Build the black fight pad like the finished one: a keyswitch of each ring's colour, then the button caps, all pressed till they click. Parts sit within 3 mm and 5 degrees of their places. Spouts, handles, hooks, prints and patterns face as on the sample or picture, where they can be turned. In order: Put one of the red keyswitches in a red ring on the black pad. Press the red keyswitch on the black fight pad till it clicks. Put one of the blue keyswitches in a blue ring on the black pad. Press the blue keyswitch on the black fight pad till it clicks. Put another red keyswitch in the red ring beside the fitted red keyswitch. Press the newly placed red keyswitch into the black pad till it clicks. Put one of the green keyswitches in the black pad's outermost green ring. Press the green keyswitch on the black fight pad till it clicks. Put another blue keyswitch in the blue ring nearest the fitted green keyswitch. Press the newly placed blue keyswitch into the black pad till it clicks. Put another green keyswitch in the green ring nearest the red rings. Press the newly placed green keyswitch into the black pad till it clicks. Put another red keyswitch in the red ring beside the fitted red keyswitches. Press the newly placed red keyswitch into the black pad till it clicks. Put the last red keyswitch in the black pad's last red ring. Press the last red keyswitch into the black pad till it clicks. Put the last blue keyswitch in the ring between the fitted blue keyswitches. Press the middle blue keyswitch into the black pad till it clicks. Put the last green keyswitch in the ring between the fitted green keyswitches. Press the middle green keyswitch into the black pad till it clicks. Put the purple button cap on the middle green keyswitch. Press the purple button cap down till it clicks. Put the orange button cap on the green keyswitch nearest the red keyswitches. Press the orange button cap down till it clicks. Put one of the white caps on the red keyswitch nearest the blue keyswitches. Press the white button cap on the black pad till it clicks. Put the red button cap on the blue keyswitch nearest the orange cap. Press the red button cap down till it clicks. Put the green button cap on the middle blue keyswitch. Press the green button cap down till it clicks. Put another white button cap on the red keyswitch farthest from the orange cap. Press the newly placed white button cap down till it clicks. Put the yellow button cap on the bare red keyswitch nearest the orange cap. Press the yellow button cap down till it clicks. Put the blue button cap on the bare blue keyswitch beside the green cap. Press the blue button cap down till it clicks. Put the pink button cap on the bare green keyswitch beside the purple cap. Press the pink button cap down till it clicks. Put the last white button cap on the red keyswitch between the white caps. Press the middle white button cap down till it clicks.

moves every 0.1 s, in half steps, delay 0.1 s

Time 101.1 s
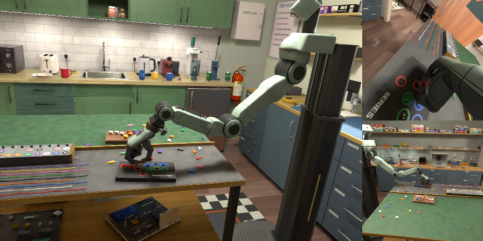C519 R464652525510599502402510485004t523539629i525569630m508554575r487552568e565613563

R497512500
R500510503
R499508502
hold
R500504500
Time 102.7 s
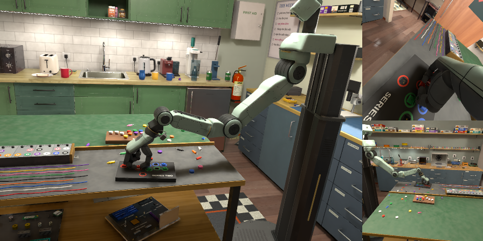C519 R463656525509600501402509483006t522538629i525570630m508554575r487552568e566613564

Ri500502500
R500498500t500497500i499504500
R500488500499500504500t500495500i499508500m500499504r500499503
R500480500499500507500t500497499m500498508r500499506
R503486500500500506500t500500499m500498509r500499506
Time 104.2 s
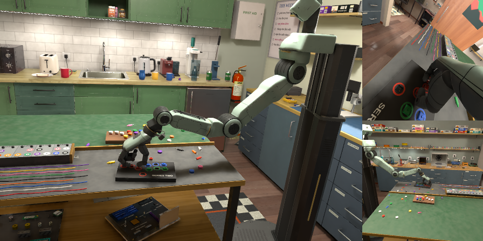C519 R458654523502600500402502483012t522534628i524578630m508553589r487548580e565613564

R503546503
R502556501
R502556501t501498505
hold
Rt501496508
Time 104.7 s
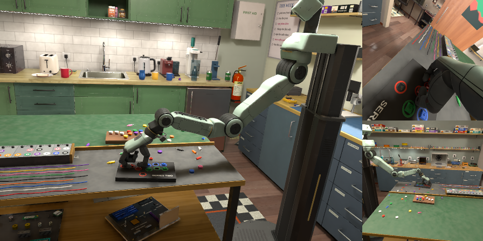C519 R460655523501600499402501483009t522537623i524578630m508553589r487548580e566613564

Rt501495508
R497546500t501494509
R496518502t501494509
R496488505t501493509
R509476526502506501500t500493507
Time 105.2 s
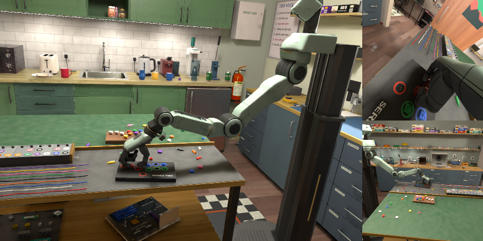C519 R459653524502600500402502483012t523534631i524578630m508553589r487548580e565613564

R525472554500510503500
R539480580500512503500t500502497
R543494596499516502500t500504495
R542506598500516500500
R540508594501516498500
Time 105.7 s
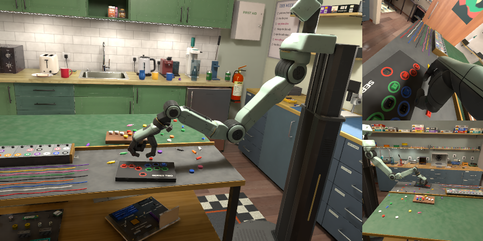C519 R468649544500600499400500495013t523533630i524578630m508553589r487548580e575625573

R535514578501514498500
R528522559500510500500
R517530536501506498500
R505532515501504498500
R502524504
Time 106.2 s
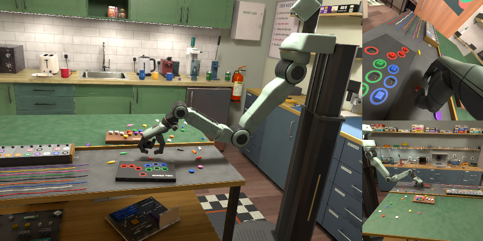C519 R474655558500600500400500504013t523534629i524578630m508553589r487548580e582631579

R500514500
R500506500
R500504500
hold
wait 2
R500516500
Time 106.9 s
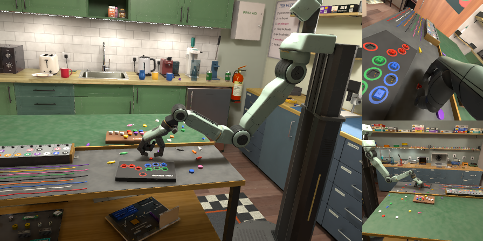C519 R474657558500600500400500504013t523534629i524578630m508553589r487548580e583631579

R499530502i500499501
R499530502t499504500i500496501
R500522500i500495500
R501514498t500504500i501495500
Ri501495500
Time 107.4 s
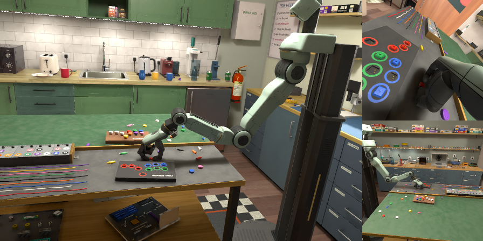C519 R474662558500600500400500504007t522537629i524574630m508553589r487548580e584632579

R502506501t500502499i500495500
Rt500499499i500498500
Rt500500499r500500499
Rt501503498i501498498m500500496r500500497
Rr500500496
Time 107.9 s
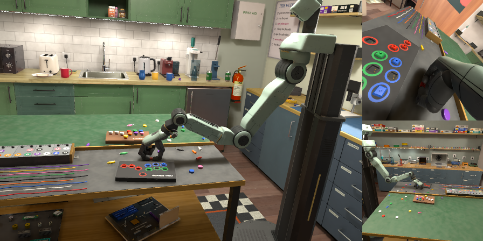C519 R474662558500600500400500504005t522537628i524570630m508553589r487548579e584632580

Rt500505499i500496499m500500496r500500496
Rt500504499m500500496r500500496
Rm500500496r500500497
R500496500m500500496r500500497
R500482500m500500496r500501497
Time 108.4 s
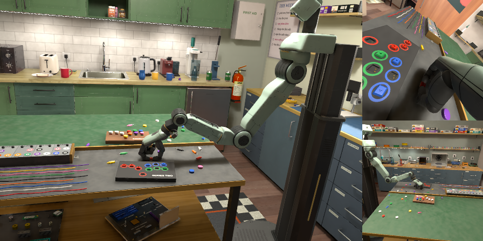C519 R474662558500600500400500504003t522539628i524569630m508553582r487548573e584632580

R498460487t501505499i501496499m500500496r500501497
R496442465
R494450439500498500500m500501497r500501498
R491474416
R491494404500498500500
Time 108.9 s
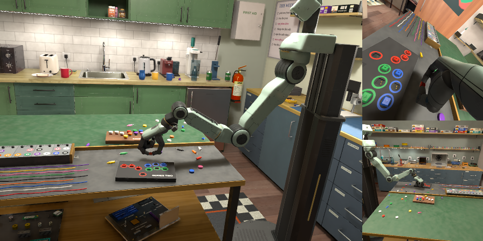C519 R473651549500600500400500503003t522539629i525569631m508554576r487550569e579628573

R492500400500496500500i500495497r500502499
R492502403
R492502406500496500500
R493502417
R494502428499498502500
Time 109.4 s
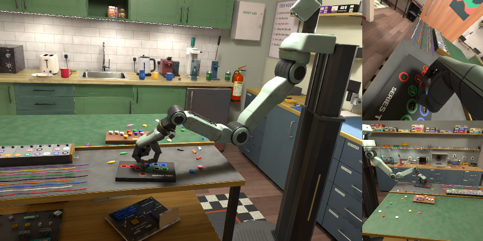C519 R471651522501600500400501500003t522539629i524569630m508554576r487552568e574620560

R495508451
R498516472
R499518489
R500516497
R500512500
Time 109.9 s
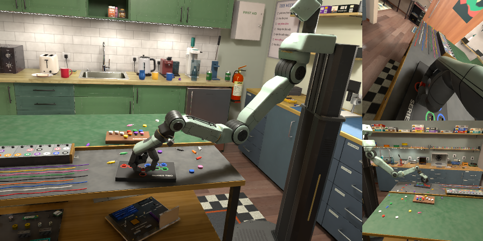C519 R470653512500600500400500500003t522539629i524569630m508554576r487552568e574618557

R500508500
R500506500
hold
hold
hold
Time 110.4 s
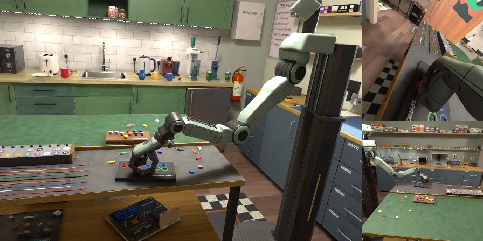C519 R470655512500600500400500500003t522539629i524569630m508554576r487552568e574618557

R499506502500496500500
R497510503500492500500
R497512503
R500510500t500503499i501497499
R500508500t500501500i500499500
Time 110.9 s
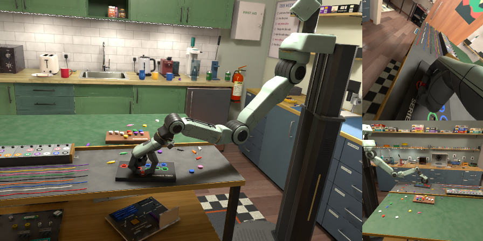C519 R470656513500600500400500496004t522539629i524569630m508554576r487552568e574619558

Rt500499500i500501500
R500504500
Rt500499500i500501500
R500502500t500499500i500501500
R500498500t500497500i499504500
R500488500t501494500i499509500m500499504r500499503
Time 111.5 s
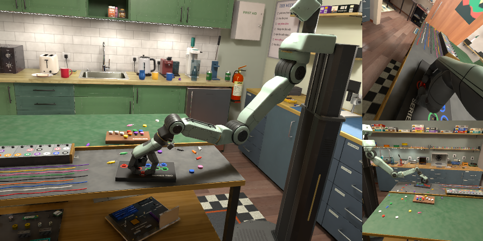C519 R470656513500600500400500496006t522537629i524571630m508554576r487552568e574619558

R498478499501500498500t500496500i499507500m500499507r500499506
R498484499t500499500m500500507r500499506
R500496500t500502500m500500507r500499506
Rm500500506r500498505
Rm500499505r500498505
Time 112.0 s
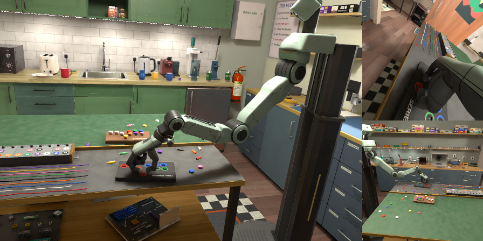C519 R470653513501600500400501496013t522534629i523579630m508553585r487550576e573617557

R497502500
R481500497
R469500496498500499500m500500501
R476506497
R492516501
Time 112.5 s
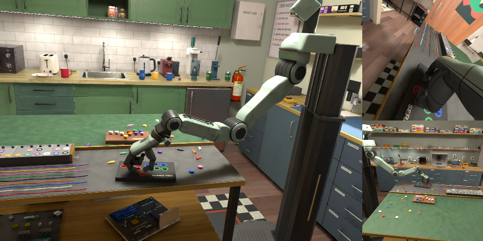C519 R465653512502600500400502496012t522535629i523579630m508552589r487548580e569613556

R502526501
R504534501
R503546503501500498500
R503556503
R502554504t500497505
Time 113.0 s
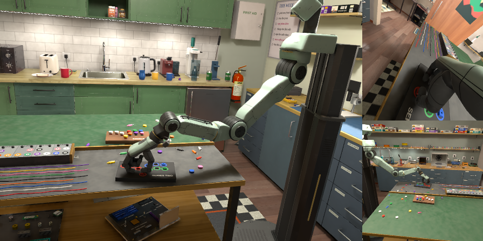C519 R465655512501600499400501496009t522537624i523579630m508552589r487548580e569613556

R502552504t500496506
Rt500495508
Rt500494509
R499544504t500493509
R497518503t500492510
R498488506
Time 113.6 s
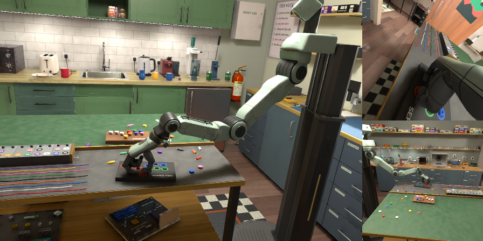C519 R466655512502600499400502496009t522537625i523579630m508552589r487548580e569613556

R515476526t500492507
R535472552500502503500
R550480576500504503500t500502497
R557494590t500505495
R559506594501504498500
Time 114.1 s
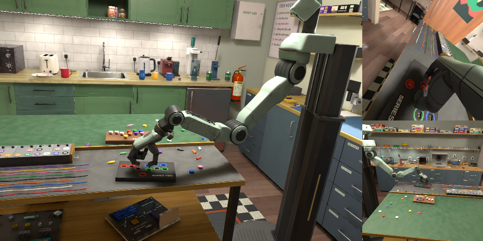C519 R473649524501600500400501498016t522531632i523579630m508552589r487548580e577624565

R559506594501504498500
R560504595501504498500
R562502596
R560502595501504498500
R559504594
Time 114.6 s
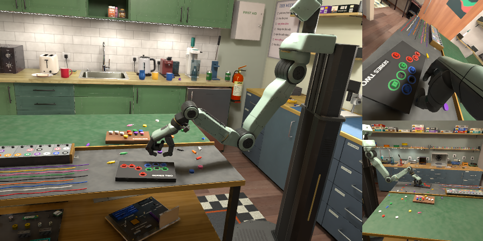C519 R489649550500600500400500501012t522534629i523579630m508552589r487548580e592636578

R560504592501504498500
R560502595
R562502596501504498500
R560504595
R560504595501504498500
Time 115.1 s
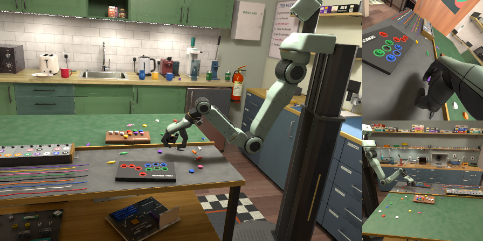C519 R505649575500600500400500505012t522534629i523579630m508552589r487548580e607643588

R560502595501504498500
R562502594501504498500
R562502594501504498500
R560502595501504498500
R559504594500504500500
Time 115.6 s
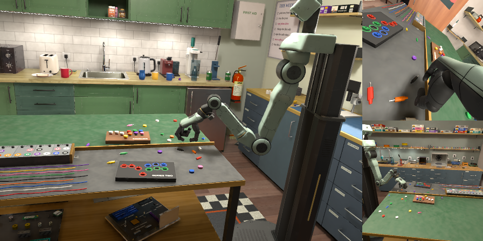C519 R522649601500600500400500508012t522534629i523579630m508552589r487548580e620647594

R559504594501504498500
R559502594501504498500
R559502591
R557504587501504498500
R547514573
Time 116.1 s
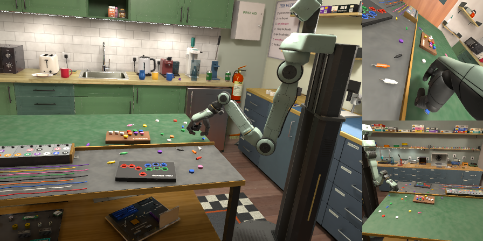C519 R538649626499600499401500511012t522534629i523579630m508552589r487548580e628647597

R535524557501502498500
R521530534
R509532514
R500524503
R498514499
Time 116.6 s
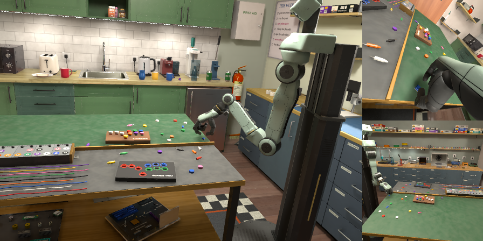C519 R545656637500600499401500512012t522534629i523579630m508552589r487548580e632648595

hold
R500504500
hold
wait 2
R500518500
R500532500i500498500
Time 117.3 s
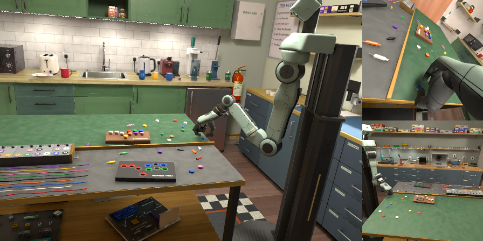C519 R544657637500600500401500513012t522534629i523579630m508552589r487548580e633648595

R500530500t500503500i501495500
R500520500
R500512500t500504500i501495500
Ri500495500
R500506500
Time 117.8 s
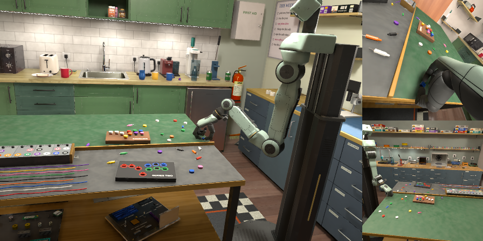C519 R544662637500600500401500513006t522538629i524573630m508552589r487548580e635648593

Rt500498499i499500500
Rt500500498i500499499m500500499r500500499
Rt500503498i500498499m500499496r500500496
hold
Ri500497499m500500496r500500496
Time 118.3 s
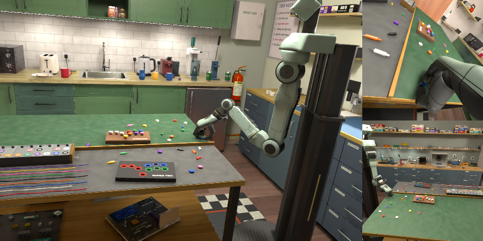C519 R544662637500600500401500513004t522538628i524571629m508552587r487548577e635648593

R501502498t501503499i501496499m500500496r500500497
R501486498500498500500m500500496r500500497
R498466496500494500500m500500496r500500497
R484448478500484500500t500504499m500500496r500501497
R472446457500472500500m500500496r500501497
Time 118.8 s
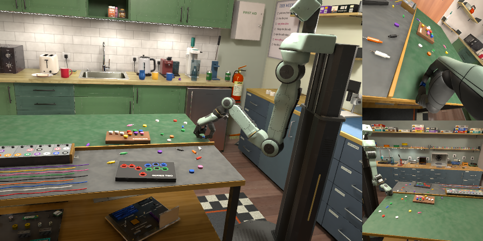C519 R544657636500600500400500509003t522539628i525570630m508552581r487548572e631648596

R462466440500466500500i500496499m500501497r500501497
R456488429500462500500
R454500425498462499500t501504499m500502499r500501498
R454502425497462500500
R455502426499462502500m500501499r499502499
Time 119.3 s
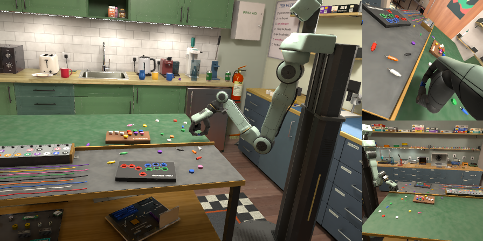C519 R533650618500600501403501476004t522539628i524569630m508553577r487550568e621646599

R454502425499462502500
R454502425499462502500
R454502425499462502500
R453502427497462500500
R453502427497462500500
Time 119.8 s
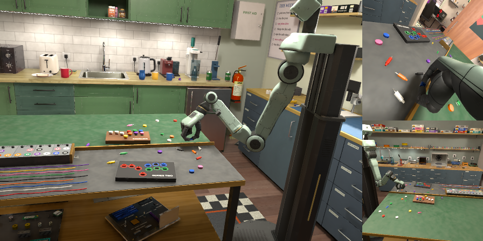C519 R520650598500600501418500443004t522539628i524569630m508554576r486552567e608643599

R453502427499462502500
R454504425499462502500
R454502425499462502500
R453502427500462500500
R454502425500462500500
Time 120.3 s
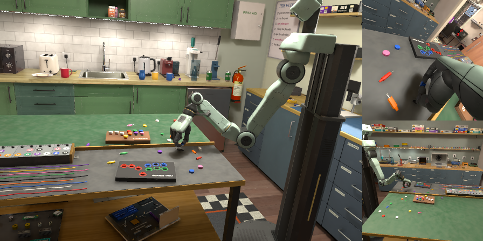C519 R508650578500600501443501418004t522539628i524569630m508554576r486552567e592637596

R454502425499462502500
R454502425497462500500
R453502427497462500500
R454502428499462502500
R454502428499464502500
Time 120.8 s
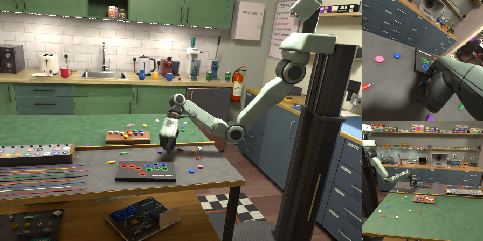C519 R495650557501600501477501403004t522539628i524569630m508554576r486552567e574626589

R456502429499466502500
R459502432499466502500
R462502440499470502500
R467502450499474502500
R479510466499482502500
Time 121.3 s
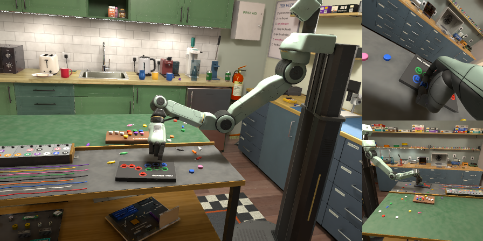C519 R484651539501600500508500400004t522539628i524569630m508554576r486552567e558609580

R489516482499490502500
R495518493499496502500
R498514499
R500510500
R500508500
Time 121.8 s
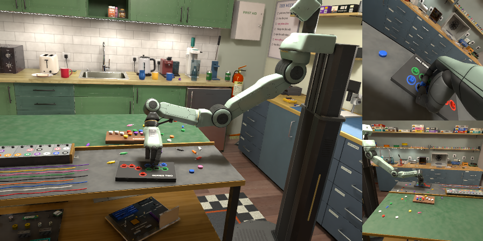C519 R481654536500600500516500401004t522539628i524569630m508554576r486552567e556606578

hold
hold
R499504502
hold
hold
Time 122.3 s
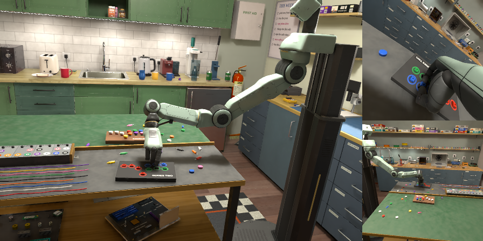C519 R481655536500600500515500401004t522539628i524569630m508554576r486552567e556606579

hold
R500504500
R498508499500502500500t502504500i501496498
R498510499
R500510500t501503499i500497498
R500508500t500501499i500499500
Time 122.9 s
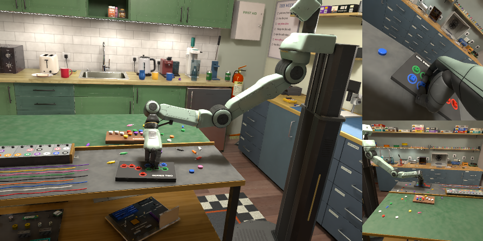C519 R481656536500600500514500401004t523539629i524569630m508554576r486552567e556606579

Rt499500499i500501500
Rt499499499
R500502500i500501500
R500500500t500499500i500501500
R500496500t500497500i499504500
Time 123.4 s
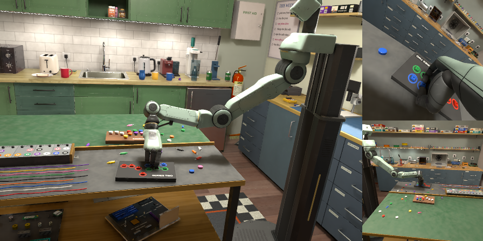C519 R481656536500600500514500401006t522537628i524571630m508554576r486552567e556606579

R500486500502502501500t501494500i499508500m500499504r500499503
R500480500t500497500i499506500m500499507r501497507
R500488500m500500507r501497508
R498496499t500502500m500500507r500498508
Rm499500506
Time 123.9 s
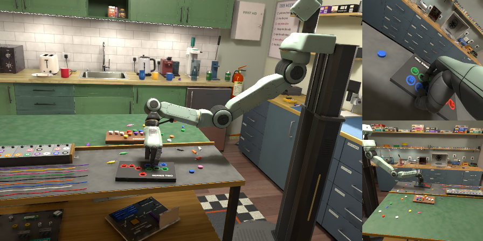C519 R481653535500600501514501401013t522533628i523578630m508553584r487548576e556607578

R500502500m499499505r500500503
R501502498m500500503
R505502483503500500500r500500501
R506502468
R504508474
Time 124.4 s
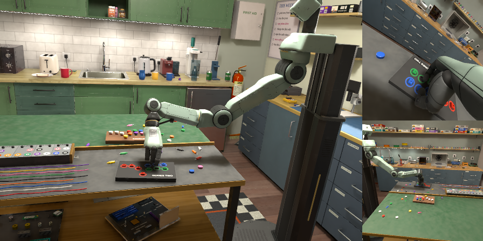C519 R482653532500600502514502401012t522534628i523578630m508553589r486548579e557606576

R502516491
R502524501
R500530503t500500501
R502540501
R503548500
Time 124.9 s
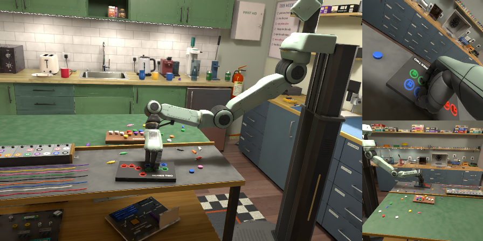C519 R482655531499600502513502401009t522537624i523578630m508553589r486548579e557606576

R501548498t501496506
R503546497
Rt500494509
Rt500493510
R504540495t500492510
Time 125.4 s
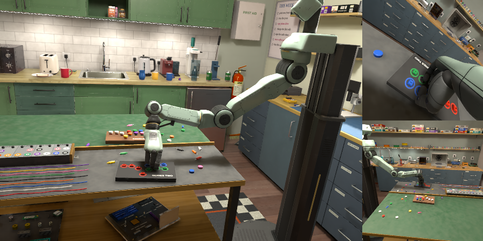C519 R482655532498600503513503401008t522538624i523578630m508553589r486548579e557606576

R504514495t500491510
R502486501t500491510
R499476528497502497500t501492508
R499472562497506500500
R500480591497508500500t500502497
